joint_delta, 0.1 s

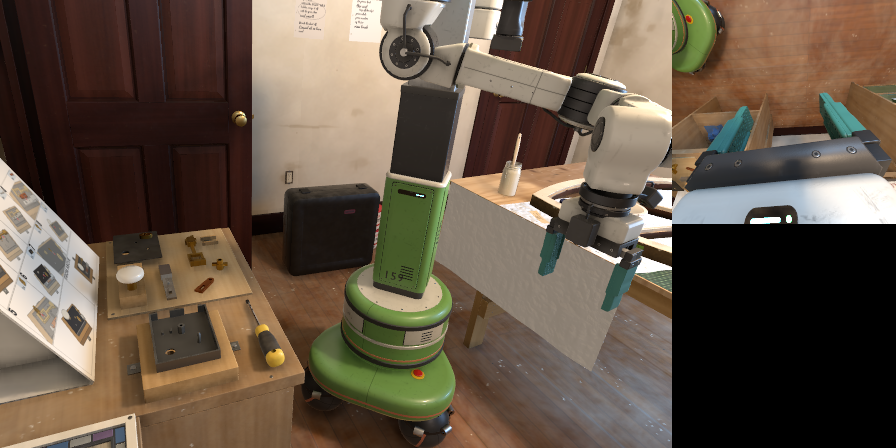R joints -92 82 87 87 -80 -93 43, 682 379 243, -1 2 -100, 61 80 1, 94. Torso joints 539. Base. Camera 1368 221 592, -85 -29 -43, -36 93 8

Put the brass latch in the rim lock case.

R526494514498470504478500 B500500500
